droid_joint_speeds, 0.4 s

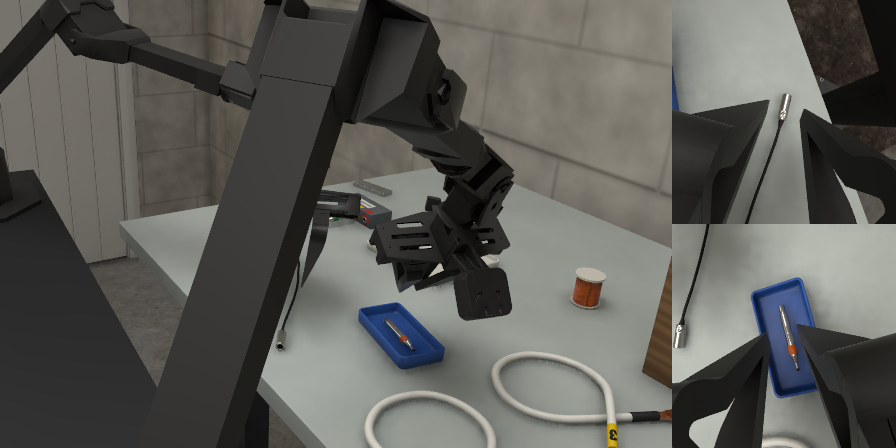R joints 31 32 83 32 51 113, 482 -120 880, 4 51 -86, 99 -15 -4, 21. L joints 49 48 54 32 72 101, 365 -41 880, -29 -44 -85, -87 50 4, 24. Camera 15 -708 1264, 48 79 -39, 86 -50 5

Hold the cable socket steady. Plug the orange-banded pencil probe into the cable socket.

[0.00, 0.16, 0.06, 0.12, -0.17, -0.25, 0.68, 0.03, 0.12, 0.17, 0.06, -0.25, -0.14, 0.64]
